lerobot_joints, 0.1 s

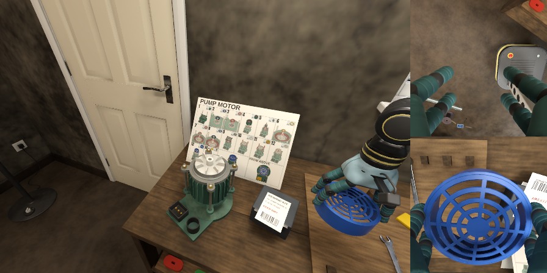R joints 92 94 -76 124 99 -104 -31, 346 -384 209, 0 -1 -100, 47 88 -1, 112, tips 19 -65 131, 19 64 131, -19 63 132, -19 -65 131. L joints 129 102 -101 128 -79 115 -60, 303 400 241, 0 0 -100, 0 -100 0, 56, tips 19 36 131, 19 -36 131, -19 -37 131, -19 36 131. Torso joints 620. Base. Head -9 35. Camera 139 -13 578, 81 -12 -57, -15 -99 0
{"right_j1.pos": 92.1, "right_j2.pos": 93.9, "right_j3.pos": -75.9, "right_j4.pos": 124.2, "right_j5.pos": 98.7, "right_j6.pos": -103.6, "right_j7.pos": -30.5, "right_grip.pos": 100, "right_thumb_x.pos": 18.7, "right_thumb_y.pos": -65.1, "right_thumb_z.pos": 130.6, "right_index_x.pos": 18.6, "right_index_y.pos": 64.2, "right_index_z.pos": 131.4, "right_middle_x.pos": -18.6, "right_middle_y.pos": 63.3, "right_middle_z.pos": 131.7, "right_ring_x.pos": -18.6, "right_ring_y.pos": -64.6, "right_ring_z.pos": 131.2, "left_j1.pos": 128.6, "left_j2.pos": 101.8, "left_j3.pos": -101.1, "left_j4.pos": 128.1, "left_j5.pos": -78.8, "left_j6.pos": 115.3, "left_j7.pos": -60.3, "left_grip.pos": 50, "left_thumb_x.pos": 18.8, "left_thumb_y.pos": 36.0, "left_thumb_z.pos": 131.0, "left_index_x.pos": 18.6, "left_index_y.pos": -36.4, "left_index_z.pos": 130.9, "left_middle_x.pos": -18.6, "left_middle_y.pos": -36.5, "left_middle_z.pos": 130.9, "left_ring_x.pos": -18.6, "left_ring_y.pos": 36.3, "left_ring_z.pos": 131.0, "t1.pos": 619.7, "forward.pos": 0.0, "left.pos": 0.0, "turn_left.pos": 0.0, "pan.pos": -8.6, "tilt.pos": 34.6}

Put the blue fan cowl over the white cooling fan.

{"right_j1.pos": 93.1, "right_j2.pos": 78.0, "right_j3.pos": -75.5, "right_j4.pos": 119.3, "right_j5.pos": 99.4, "right_j6.pos": -104.9, "right_j7.pos": -17.5, "right_grip.pos": 88, "right_thumb_x.pos": 18.5, "right_thumb_y.pos": -49.3, "right_thumb_z.pos": 135.3, "right_index_x.pos": 19.6, "right_index_y.pos": 38.1, "right_index_z.pos": 136.4, "right_middle_x.pos": -17.6, "right_middle_y.pos": 35.3, "right_middle_z.pos": 136.8, "right_ring_x.pos": -17.6, "right_ring_y.pos": -36.8, "right_ring_z.pos": 136.2, "left_j1.pos": 128.6, "left_j2.pos": 101.9, "left_j3.pos": -101.1, "left_j4.pos": 128.1, "left_j5.pos": -78.8, "left_j6.pos": 115.3, "left_j7.pos": -60.4, "left_grip.pos": 50, "left_thumb_x.pos": 18.8, "left_thumb_y.pos": 36.2, "left_thumb_z.pos": 131.0, "left_index_x.pos": 18.6, "left_index_y.pos": -36.6, "left_index_z.pos": 130.9, "left_middle_x.pos": -18.6, "left_middle_y.pos": -36.7, "left_middle_z.pos": 130.9, "left_ring_x.pos": -18.6, "left_ring_y.pos": 36.1, "left_ring_z.pos": 131.0, "t1.pos": 620.0, "forward.pos": 0.0, "left.pos": -0.1, "turn_left.pos": 0.0, "pan.pos": -8.6, "tilt.pos": 34.6}
